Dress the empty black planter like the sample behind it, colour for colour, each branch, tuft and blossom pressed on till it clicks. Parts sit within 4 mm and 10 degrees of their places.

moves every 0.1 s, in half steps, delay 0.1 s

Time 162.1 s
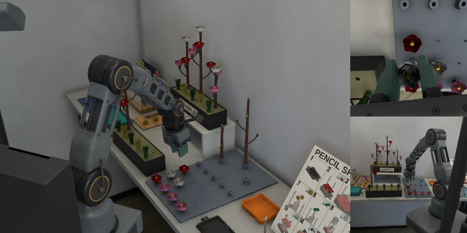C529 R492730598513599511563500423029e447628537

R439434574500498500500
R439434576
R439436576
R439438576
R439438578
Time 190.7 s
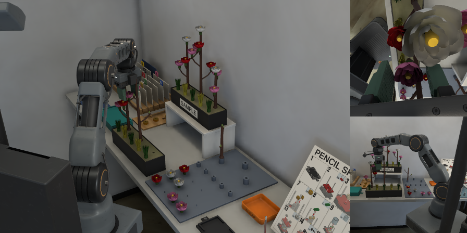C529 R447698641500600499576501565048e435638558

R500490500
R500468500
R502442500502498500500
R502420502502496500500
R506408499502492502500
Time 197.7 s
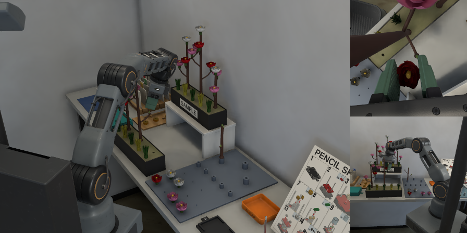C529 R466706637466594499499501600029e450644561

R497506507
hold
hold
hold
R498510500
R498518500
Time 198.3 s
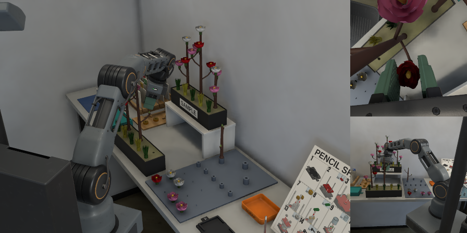C529 R466707638466594499499501600029e450645562

R498520500
R500516500
R500516500
R500518500
R500524500
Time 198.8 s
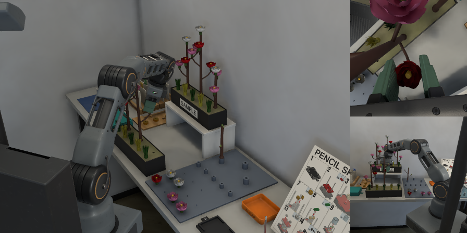C529 R465711638466594500499500600034e450645562

R500530500
R500528500
R500526500
R500508500
R500498500
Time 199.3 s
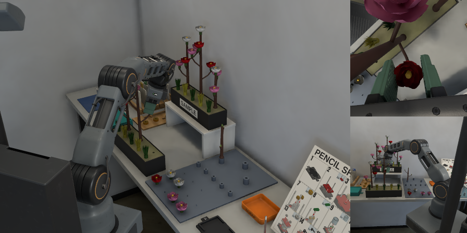C529 R465712638465594500499500600036e450646562

R500496500
hold
hold
R500496500500498500512
hold
hold
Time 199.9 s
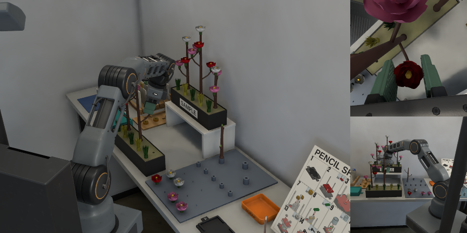C529 R465712638466594499498501600038e450646562

hold
hold
hold
R504490499
R512470500
R523456494
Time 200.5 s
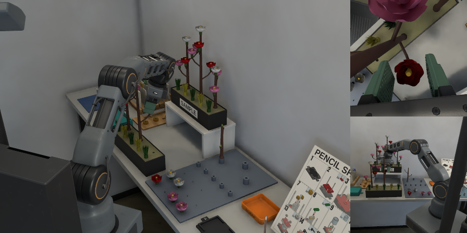C529 R466710638466594499498501600048e450646562

R534456484500502498500
R553464469501502494500
R572476450500502490500
R589490435499500486500
R596500431499500482500
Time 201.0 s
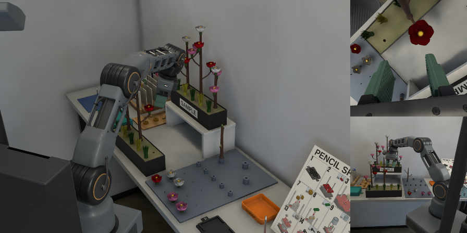C529 R479701631470596499500501600048e453643558

R600506433500502480500
R603510438500502480500
R606512443499502482500
R611512450499502482500
R613514462499502482500
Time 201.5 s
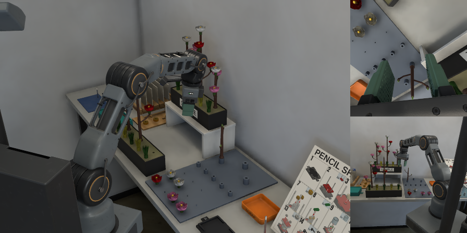C529 R509703613488599500501500600048e461640549

R613518474499502482500
R604524489501500486500
R587530500500500490500
R563534510499500494500
R536534513
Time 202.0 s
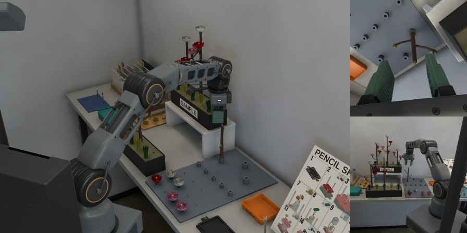C529 R533710610499600499502501600048e473651552

R515524509
R503512505
hold
R500500502
hold
R500510500
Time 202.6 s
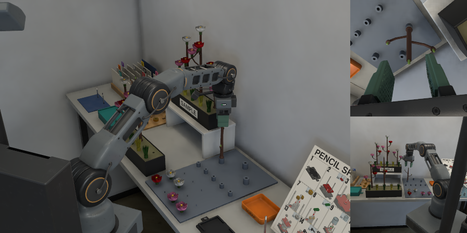C529 R535713611499600499502501600048e474654553

R498526502
R498542502
R498552502
R500548500
R500538500
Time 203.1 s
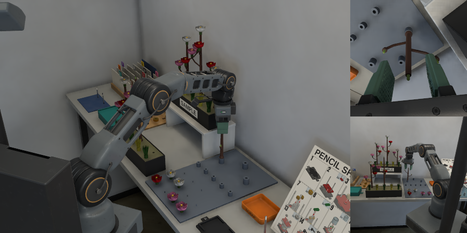C529 R535723612499600499502501600048e475656554

R500522500
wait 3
R500500500500500500460
R500500500500500500460
R500500500500500500460
hold
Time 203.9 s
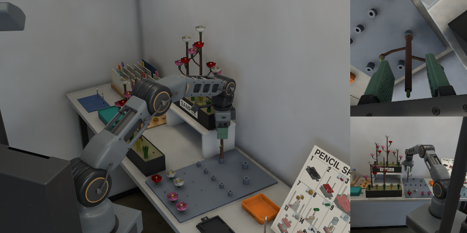C529 R534726612499600499502501600048e475656554

hold
R500500500500500500461
hold
hold
hold
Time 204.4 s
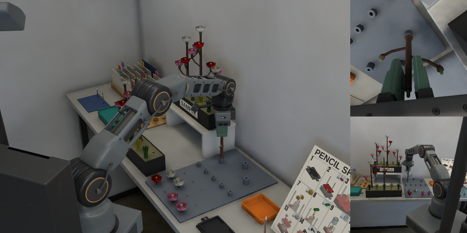C529 R535726612499600499502501600012e475656554

hold
R500490500
R500474500
R498460500
R494454499
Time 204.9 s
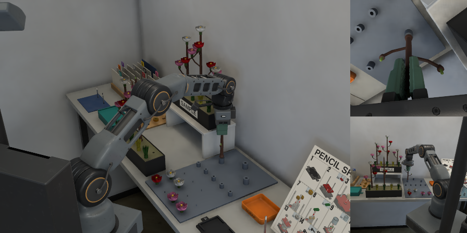C529 R535723612499600500502501600008e475655554

R478452498
R452452497
R423454496
R403460498500498500500
R392468500
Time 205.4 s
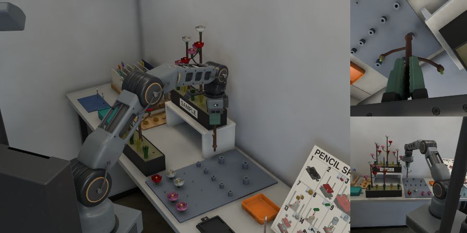C529 R523711611500600500502500600008e464642549

R387474503
R387480503500498502500
R387486503500496502500
R387492503
R387498503
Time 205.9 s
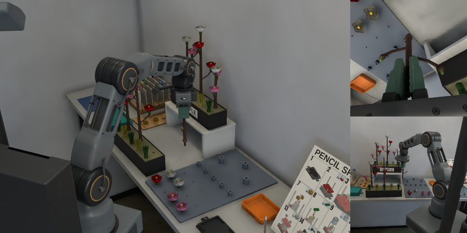C529 R497706611500600500499500600008e451632544

R398506501500498500500
R414514500
R437520500
R459522501500500502500
R480518500
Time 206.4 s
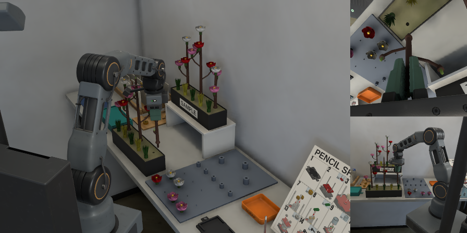C529 R473708612500600500498500600008e441627539

R492508500
hold
hold
hold
R500508500
R498516500
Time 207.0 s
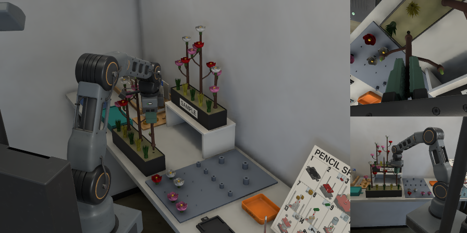C529 R470710612499600500498500600008e440627539

R498520500
R498518500
R500520500
R500520500
R500518500
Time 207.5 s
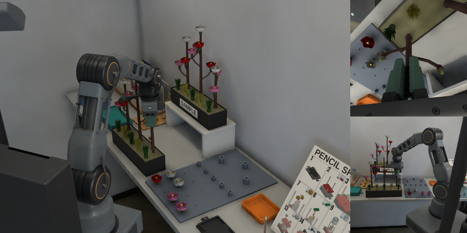C529 R469714612499600500498500600008e441628541

R500516500
R500520500
R500524500
R500532500
R502544500
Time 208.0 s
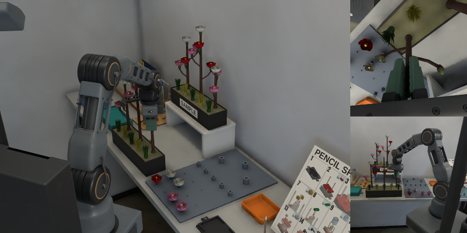C529 R469718612500600500498500600008e441629542

R502544500
R500540500
R500520500
R500500500
R500496500
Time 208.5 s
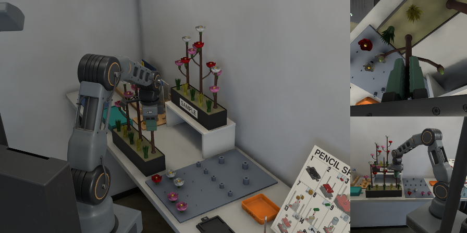C529 R469718612500600500498500600008e441629542

hold
hold
R500496500500500500540
hold
hold
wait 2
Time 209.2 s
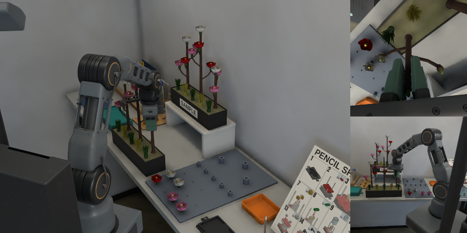C529 R469717612500600500498500600016e441629542

hold
hold
hold
R500496500
R500476500
